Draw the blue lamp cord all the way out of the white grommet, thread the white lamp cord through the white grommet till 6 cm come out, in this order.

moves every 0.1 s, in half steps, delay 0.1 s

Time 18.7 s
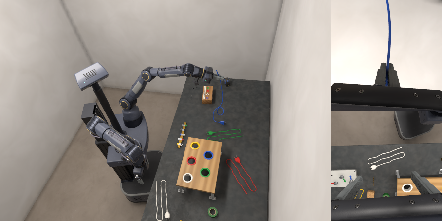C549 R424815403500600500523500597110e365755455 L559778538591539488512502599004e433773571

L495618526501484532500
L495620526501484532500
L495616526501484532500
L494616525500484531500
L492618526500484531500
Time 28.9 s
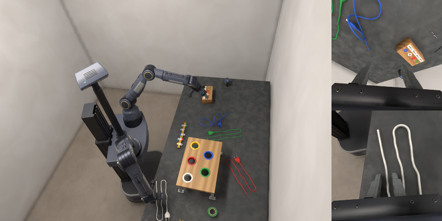C549 R425907404502594534600500494023e406781412 L530847575537590524447500585064e434774577

hold
hold
hold
R498498501500500500476
hold
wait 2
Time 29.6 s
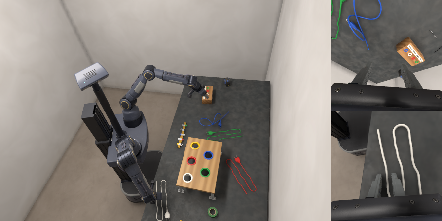C549 R425907404502594534600500494007e406781412 L530847575537590524447500585064e434774577

hold
hold
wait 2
R498478501498498501500
R498456501496496500500
R499426503496494500500
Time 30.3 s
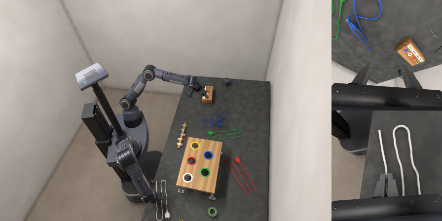C549 R425903404502594533600500495004e405778415 L530847575537590524447500585064e434774577

R502406503493492500500
R501394502493490500500
R501388502490488499500
R501390502490486499500
R507390503487482498500
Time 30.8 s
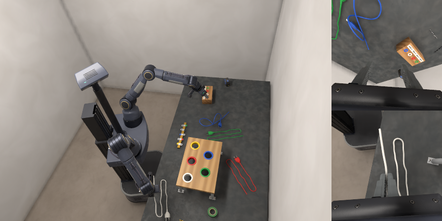C549 R426877404500597526600499504004e393763431 L530847575537590524447500584064e434774577

R509392504485476495500
R512394505480472491500
R512408505479470489500
R513422506481470488500
R515430505481470488500
